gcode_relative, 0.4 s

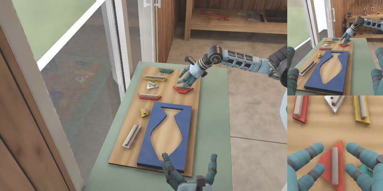R 370 -538 71, 61 -19 -77, -30 -95 0, 31, tips 19 -24 131, 19 24 131, -19 24 131, -19 -24 131. L 488 83 276, -8 -99 -7, -99 9 -8, 112, tips 19 66 131, 19 -66 131, -19 -66 131, -19 66 131. Base. Camera 612 470 866, -3 -76 -65, -100 8 -5

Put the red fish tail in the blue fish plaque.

T1 G91 G1 X6.8 Y-2.0 Z-21.7 A0.0 B0.0 C0.0 S18.9
T1 M100 (thumb) 0.0 6.8 0.0
T1 M100 (index) 0.0 -8.1 -0.1
T1 M100 (middle) 0.0 -8.1 -0.1
T1 M100 (ring) 0.0 7.5 0.3
